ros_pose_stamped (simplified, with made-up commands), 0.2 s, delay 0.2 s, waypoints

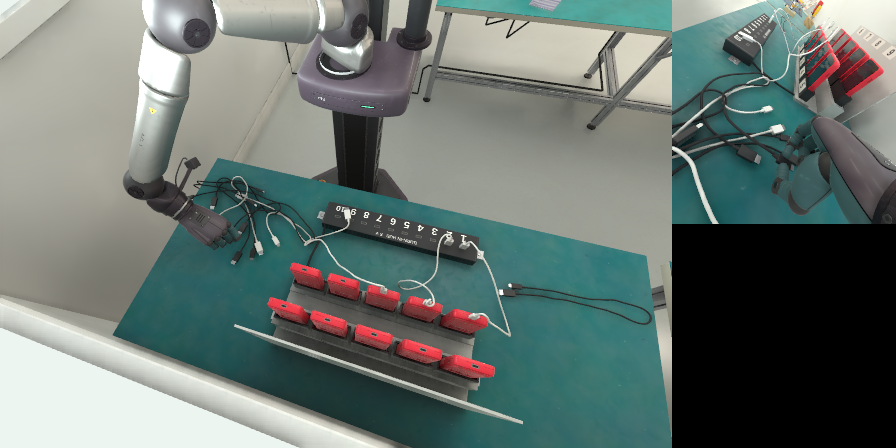R 507 -192 31, 0 9 -100, 20 98 8, 1, tips 18 35 106, 18 57 108, 6 44 63, -10 41 57, -22 41 52. Base. Camera 736 211 754, -42 -18 -89, -29 96 -6
pose: {position: {x: 0.5075, y: -0.1924, z: 0.0308}, orientation: {x: -0.098, y: -0.994, z: -0.043, w: 0.004}}
gripper: {position: 0.0006}
thumb: {thumb_x: 0.0180, thumb_y: 0.0348, thumb_z: 0.1056}
index: {index_x: 0.0184, index_y: 0.0569, index_z: 0.1083}
middle: {middle_x: 0.0063, middle_y: 0.0439, middle_z: 0.0631}
ring: {ring_x: -0.0096, ring_y: 0.0409, ring_z: 0.0570}
little: {little_x: -0.0215, little_y: 0.0407, little_z: 0.0516}
base: {forward: 0.0000, left: 0.0000, turn_left: 0.000}

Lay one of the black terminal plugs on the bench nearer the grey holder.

pose: {position: {x: 0.5671, y: -0.1592, z: 0.0825}, orientation: {x: -0.083, y: -0.996, z: -0.043, w: 0.005}}
gripper: {position: 0.0000}
thumb: {thumb_x: 0.0188, thumb_y: 0.0429, thumb_z: 0.1023}
index: {index_x: 0.0205, index_y: 0.0481, index_z: 0.1036}
middle: {middle_x: 0.0063, middle_y: 0.0449, middle_z: 0.0625}
ring: {ring_x: -0.0103, ring_y: 0.0435, ring_z: 0.0554}
little: {little_x: -0.0215, little_y: 0.0416, little_z: 0.0508}
base: {forward: -0.0003, left: 0.0003, turn_left: 0.000}
